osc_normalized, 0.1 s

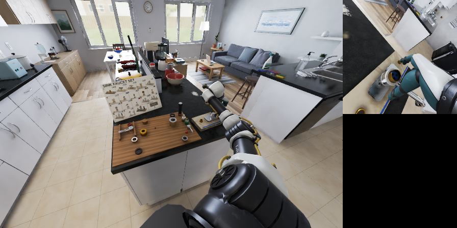R 342 -779 124, 0 0 -100, -7 -100 0, 96, tips 15 -12 123, 23 105 125, 6 106 125, -10 40 66, -21 39 59. Base. Head -42 38. Camera 57 -65 624, 58 -52 -63, -67 -74 0

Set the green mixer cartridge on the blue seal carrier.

[0.015, 0.024, 0.062, 0.002, 0.001, -0.014, -0.87, 0.000, 0.068, 0.005, 0.000, -0.071, 0.006, -0.001, -0.071, 0.000, 0.000, 0.000, 0.000, 0.000, 0.000, 0.000, 0.000, 0.000, 0.000, 0.000, 0.000]
